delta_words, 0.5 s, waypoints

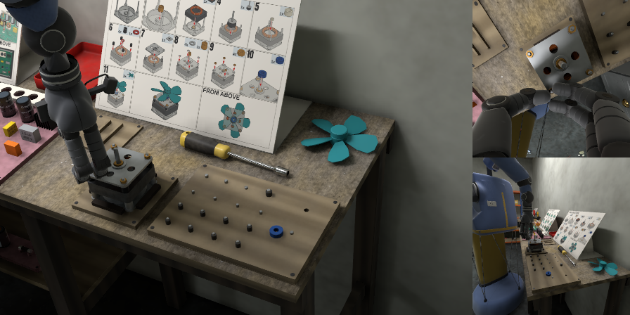R -310 704 889, -1 100 0, 50 0 -86, 0, tips 0 -13 159, 15 11 160, -15 7 158. Camera 766, -5 62 79, 100 7 0

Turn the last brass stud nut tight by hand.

R away 6 cw 55t500508496i500494497m500498498
